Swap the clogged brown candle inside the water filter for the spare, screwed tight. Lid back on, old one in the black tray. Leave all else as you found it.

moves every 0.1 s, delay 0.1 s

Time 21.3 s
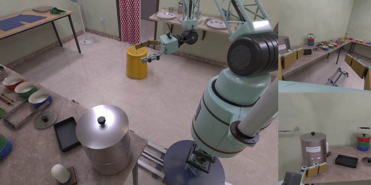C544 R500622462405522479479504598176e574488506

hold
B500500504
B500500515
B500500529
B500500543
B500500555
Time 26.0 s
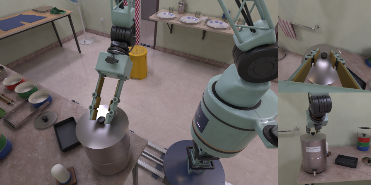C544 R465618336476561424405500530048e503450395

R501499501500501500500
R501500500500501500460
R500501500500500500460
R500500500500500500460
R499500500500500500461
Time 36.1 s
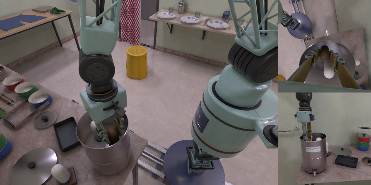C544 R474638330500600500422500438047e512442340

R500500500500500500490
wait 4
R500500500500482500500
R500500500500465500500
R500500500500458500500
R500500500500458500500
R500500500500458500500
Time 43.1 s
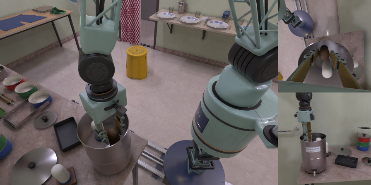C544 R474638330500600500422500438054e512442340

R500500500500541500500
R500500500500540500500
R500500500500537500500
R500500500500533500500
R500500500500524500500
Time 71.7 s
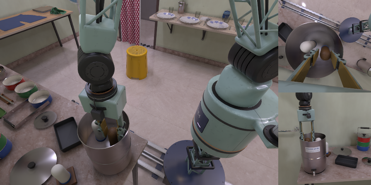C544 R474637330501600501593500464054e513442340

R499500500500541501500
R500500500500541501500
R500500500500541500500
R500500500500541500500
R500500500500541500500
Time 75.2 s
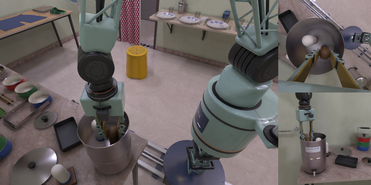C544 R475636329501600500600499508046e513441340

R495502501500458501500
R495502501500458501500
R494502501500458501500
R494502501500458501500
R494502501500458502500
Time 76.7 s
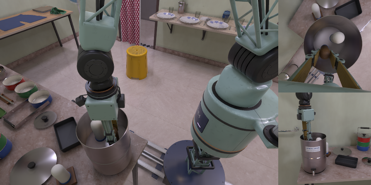C544 R475636329501600499498501600046e514441341

R496493501
R497493501
hold
hold
R499499501
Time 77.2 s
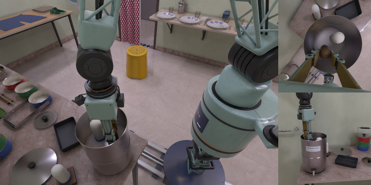C544 R474635329501600499498501600046e514440341

R499504500
R498504500
R496503500501499500511
R495502501
R495502501500500501500
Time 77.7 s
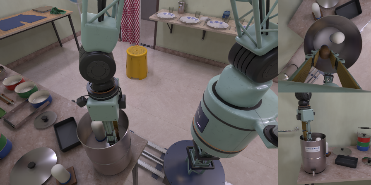C544 R476636329501600500498500600046e514441340

hold
hold
hold
R500500500500503500500
R500500500500517500500
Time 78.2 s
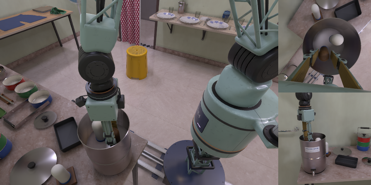C544 R474637330500600500499500600057e513441340

R500500500500532500500
R500500500500540500500
R500500500500541500500
R500500500500541500500
R500499500500541500500
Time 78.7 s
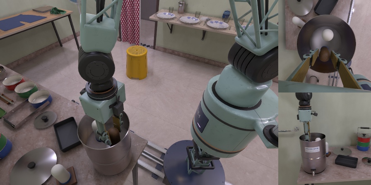C544 R474637329500600500558500582057e513441340

R500499500500540500500
R500500500500540500500
R500501500500538500500
R500500500500534500500
R500500500500524500500
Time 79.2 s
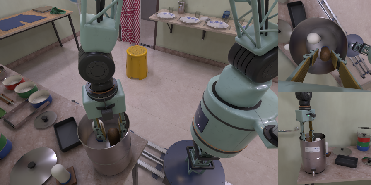C544 R474637330500600500598500521057e513441340

R500500500500514500500
R500500500500506499500
hold
R500500500500500500500
hold
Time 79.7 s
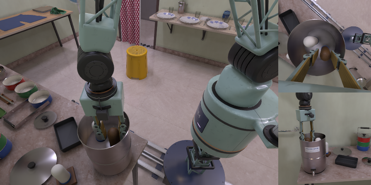C544 R474637330501600500600499502057e513441340

hold
R501500499
R504500497500500500460
R504500497500500500460
R502500499500500500460
R500500500500500500460
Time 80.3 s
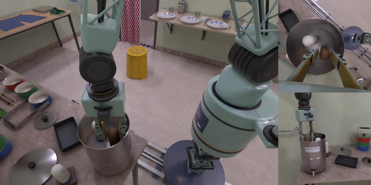C544 R475637329500600500600500502056e514441340

R501500500500500500460
R501500500500500500490
R501500500500500500490
R501500500500489500490
R501500500500472500500
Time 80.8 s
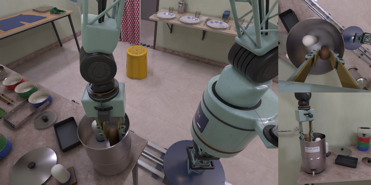C544 R475637329500600500600500502046e514441340

R501500500500461500500
R501500500500459500500
R500500500500459500500
R500500500500460500500
R500500500500460500500
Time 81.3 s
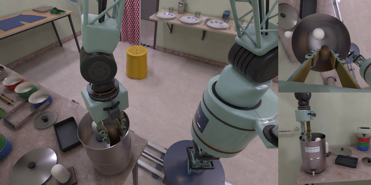C544 R476637329500600500578500562046e514441340

R500500500500460500500
R500500500500460500500
R500500500500460500500
R500499500500467500500
R500497500500482500500
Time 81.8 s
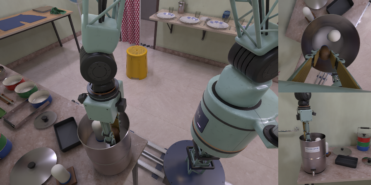C544 R476637329500600500514500599046e514441340

R500495500
hold
hold
hold
R500490500
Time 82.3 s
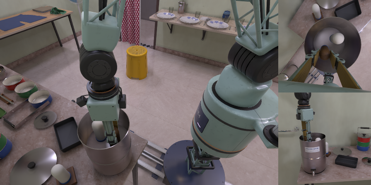C544 R476636329500600500498500600046e515440340

R500479500
R501466500
R500460500
R500453500
R499449500500501500500
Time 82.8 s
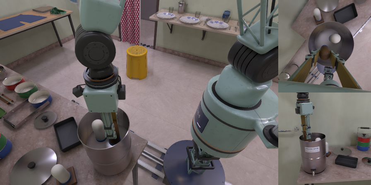C544 R476623329499600500498500600046e526432343

R496447502499511500500
R490450505498522501500
R477460511497535500500
R465472517496545498500
R457486521496549496500
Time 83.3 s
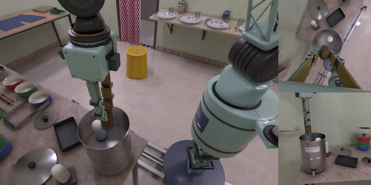C544 R471596331498600498529503596046e546421351

R454496523497550495500
R454501523498550494500
R454501523499550494500
R455502523498549494500
R457504522498549493500
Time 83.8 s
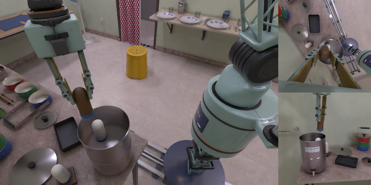C544 R447593343506599490594498533046e529429359

R459512522499548491500
R460520520499548488500
R466530516499547486500
R472537514500546484500
R477542511501545482500
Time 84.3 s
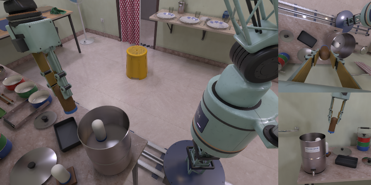C544 R428599353513597481587479455046e505445369

R480545510501545481500
R481546509502544479500
R481545509503543479500
R480547509504542478500
R481547509504541477500
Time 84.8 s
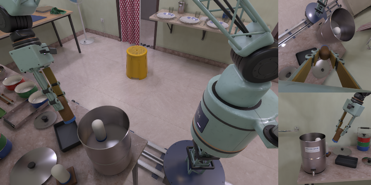C544 R415624359529589465504462408046e479472380

R480547510505539477500
R480547510505537477500
R481546509505534478500
R481546509505532479500
R484539507503522486500
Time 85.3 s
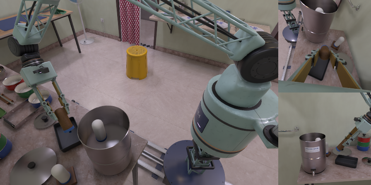C544 R404649364538578450431488429046e460506392

R488529506501511494500
R494515503
R498505500
hold
hold
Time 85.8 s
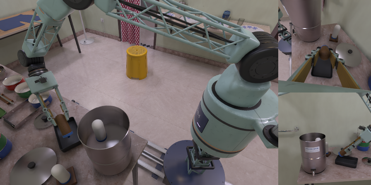C544 R399662367537573443416500445046e455523397

hold
hold
hold
R500510499
R500520498
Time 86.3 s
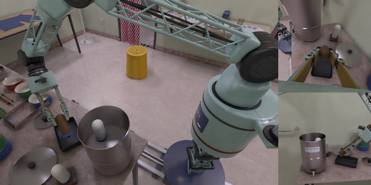C544 R399662367537574444417500445046e455522396

R500530497
R500532498
R497527502
R494520508
R492515513
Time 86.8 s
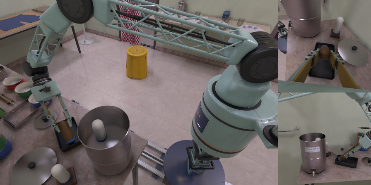C544 R398677366538574444417500445046e452534397

R491517514
R492520512
R493521511
R494521509
R496520507502501501511
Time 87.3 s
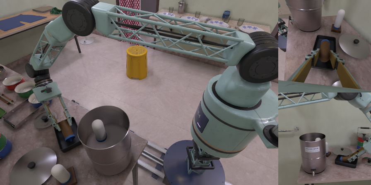C544 R393685374538573443417501444047e450547401

R498512503
hold
hold
R500500500
hold
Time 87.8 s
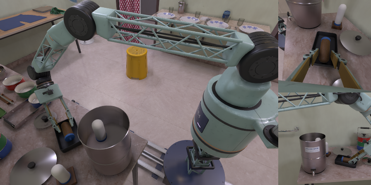C544 R392689375538574444416501445058e449552402

hold
hold
hold
R497488503
R496475505
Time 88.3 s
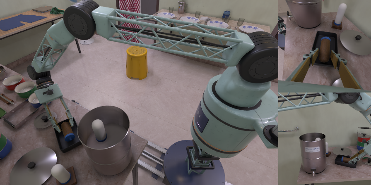C544 R392689375537574444416501445058e450551402

R498461499503500501500
R502456488507500501500
R508459474512498502500
R514469463515497502517
R518477455517496503500
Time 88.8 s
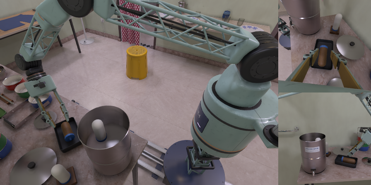C544 R394670369535581453416504445058e453529395

R519481452518495505500
R520483451517494507500
R520483450515494508500
R520483451514494509500
R519483451512493510500
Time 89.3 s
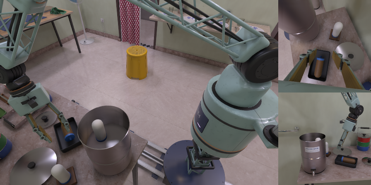C544 R404660343526595481420510441075e462497365

R519483450510493511500
R519483450508493512500
R519485451506493512500
R517487452504493511500
R510495460502495507500
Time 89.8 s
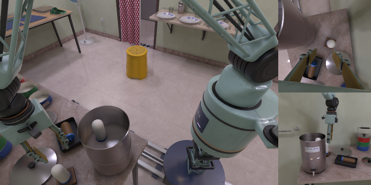C544 R414652316505600499426503433075e479476337

R502502470500497503500
R497505485
R498502496
hold
hold
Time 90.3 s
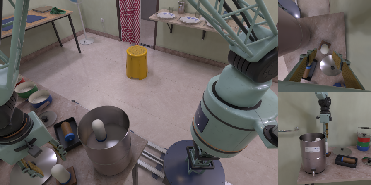C544 R416652306500600500429500430075e484473327

hold
hold
hold
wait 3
R500500501
hold
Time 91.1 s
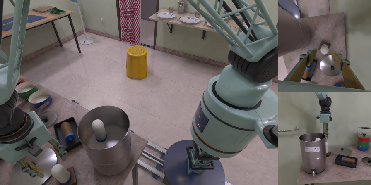C544 R416652306500600499429500430075e483473328

hold
hold
R500511500500500500485
R500523499
R499532499
R500531499
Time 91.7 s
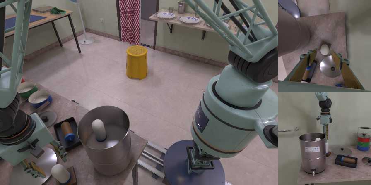C544 R416657306500600499429500430066e481476327

R501528499
R500524499
R500513500
hold
R500499500
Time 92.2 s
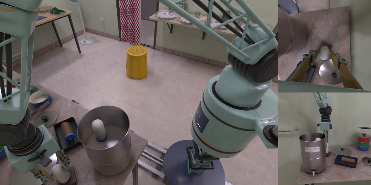C544 R415670305501600500429500430060e475486325

R500500500500500500460
R500501500500500500460
R501500500500500500460
hold
R500500500500500500460
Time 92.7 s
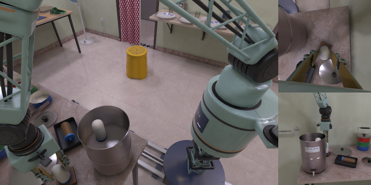C544 R416670305500600499429500430050e475486325

R500500500500500500490
R500500500500500500490
R500500500500500500490
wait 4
R500491500
R500482500500499500500
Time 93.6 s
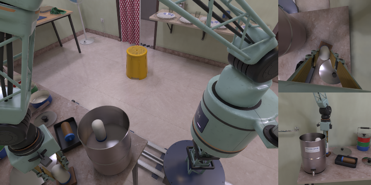C544 R416670305500600499429500430046e475486325

R501471501500496500500
R502466501500490500500
R504460502501478500500
R506456503501467499500
R507457504500462499500
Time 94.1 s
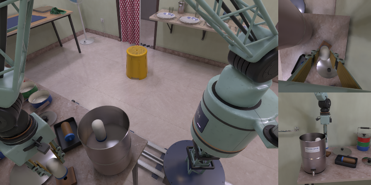C544 R417652306499600500448499415046e483474327

R508460505500462499500
R508461505500462499500
R508462505501462498500
R509462505501462498500
R509463505500462499500
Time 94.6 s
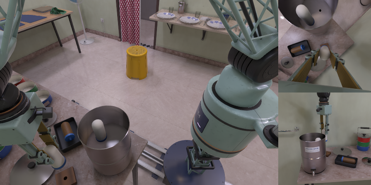C544 R421631309500600500518500402046e495459332

R510463506500462499500
R510463507500462499500
R510462506500462499500
R511461506500462499500
R511460506501462499500
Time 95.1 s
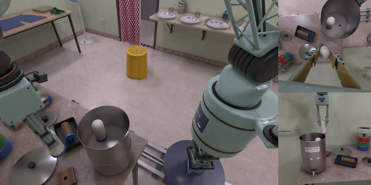C544 R427611312501600500578499438046e507447336

R510461506501464500500
R508467504500471500500
R506475503500478500500
R503487502500488499500
hold
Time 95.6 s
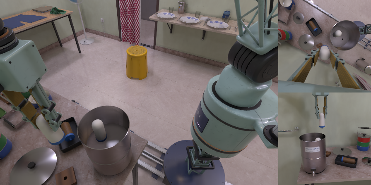C544 R431594314500600500599500488046e520436341

hold
R500500500500500500500
hold
hold
hold
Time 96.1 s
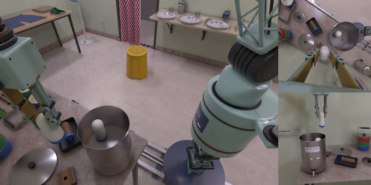C544 R432594315500600500599500489046e520436341

R511500503500491500500
R524499507500480500500
R536498511500471501500
R541498513500464501500
R543499514500461501500
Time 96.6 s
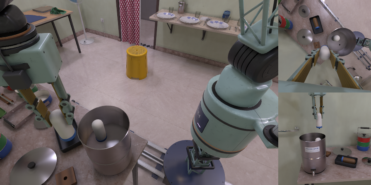C544 R443594318498600500598502522046e527432343

R542499514501460500500
R540500513502460500500
R540503512502460500500
R538510512502460499500
R535519512502461498500
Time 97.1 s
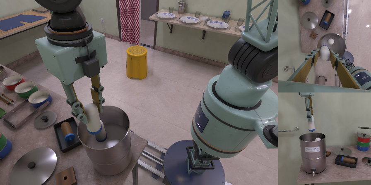C544 R465595325494600499556504583046e544423348

R527532509503462496500
R518543506503463495500
R508550502502474496500
R503553501501488498500
R500548500
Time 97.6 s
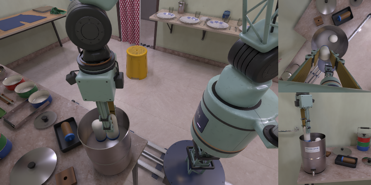C544 R475616329500600501499499600046e534428345

R500541500
R501530500
R500520500
R500514500
R500511500
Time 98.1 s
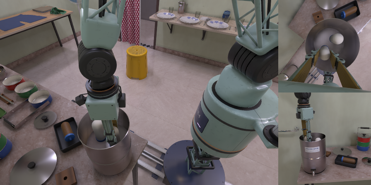C544 R475634329500600501498499600046e516439340

R500508500
hold
hold
hold
hold
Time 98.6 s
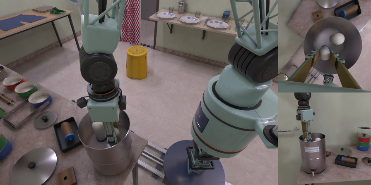C544 R476637329500600501498499600046e514441339

R498502499
hold
hold
R498502500499518500500
R498502501500535501500
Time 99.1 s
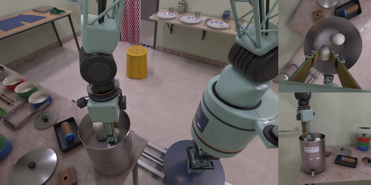C544 R476637329501600500501500600046e514441339

R499502501500541501500
R499502501500542501500
R499502501500542501500
R499502501500542501500
R499502501500542500500
